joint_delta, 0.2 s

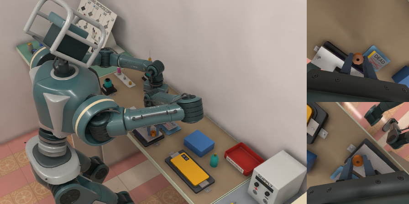R joints 102 32 -122 122 -96 63 -146, 347 -115 53, 1 0 -100, -82 57 -1, 27. L joints 68 14 -73 90 -112 100 99, 453 14 88, 1 0 -100, 48 -88 1, 27. Torso joints 330. Base. Camera -321 -1067 1203, 44 63 -64, 82 -57 0

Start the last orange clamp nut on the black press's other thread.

R499498499500498499503495 L512580480626546502688494 T499
